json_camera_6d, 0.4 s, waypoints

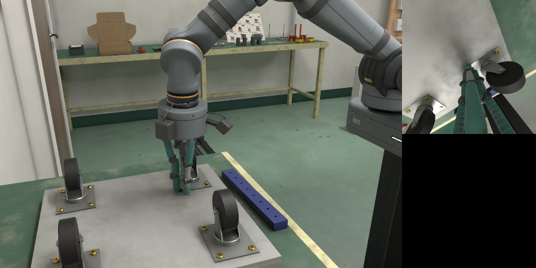R -39 116 791, -1 90 44, -46 -39 80, 14. Base. Camera 1215, -2 -93 -36
{"arm": {"position": [-0.039, 0.116, 0.791], "rotation": [-0.888, 0.190, -0.418, -0.459, -0.395, 0.796], "gripper": 0.014}, "base": [0.000, 0.000, 0.000]}

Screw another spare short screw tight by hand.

{"arm": {"position": [-0.047, 0.116, 0.791], "rotation": [-0.909, -0.124, 0.398, 0.412, -0.421, 0.808], "gripper": 0.001}, "base": [0.000, 0.000, -0.001]}
